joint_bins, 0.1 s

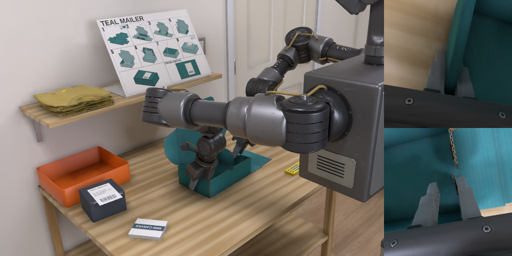R joints 100 3 -121 104 -59 -25 3, 556 -43 83, 47 6 -88, 11 -99 0, 25. L joints 89 20 -117 103 -62 -33 -3, 567 169 23, 44 4 -89, 11 -99 0, 9. Torso joints 729. Camera -368 898 714, 73 -57 -37, -63 -77 -6

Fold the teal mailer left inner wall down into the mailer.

132 140 129 134 130 134 121 39 128 128 128 128 128 128 128 0 128
